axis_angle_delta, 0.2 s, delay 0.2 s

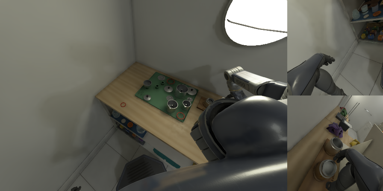R 189 -710 914, 0 0 -100, -91 -41 0, 68, tips 15 5 124, 24 88 125, 6 88 125, -10 40 66, -21 39 60. L 139 363 633, 0 0 -100, -100 -10 0, 96, tips 15 12 123, 21 -106 124, 4 -106 125, -13 -107 122, -28 -104 102. Base. Camera 98 -32 1493, 55 -25 -80, -41 -91 0

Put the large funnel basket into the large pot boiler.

right position: 0.2 -0.1 0.0; rotation: 0.06 -0.01 -1.00 2.0; gripper: 6.7; thumb: 0.0 0.0 0.0; index: 0.0 0.0 0.0; middle: 0.0 0.0 0.0; ring: 0.0 0.0 0.0; little: 0.1 0.0 0.0
left position: 0.0 0.0 0.0; rotation: -0.96 0.28 0.04 0.1
base: 0.0 0.0 0.0
